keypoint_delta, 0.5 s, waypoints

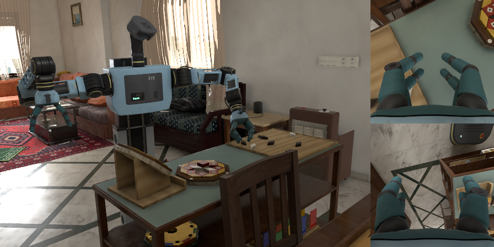R -516 280 1199, 0 100 0, 89 0 46, 112, tips 19 -66 131, 19 66 131, -19 66 131, -19 -66 131. L 256 433 1449, 14 80 -59, -98 3 -19, 34, tips 19 25 131, 19 -25 132, -19 -25 131, -19 25 131. Base. Camera 1342, -1 24 97, 100 4 0

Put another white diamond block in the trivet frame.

R500500500500500500500500500t500500500i500500500m500500500r500500500 L577522586469497505471501488m500500500r500500500 B500500500
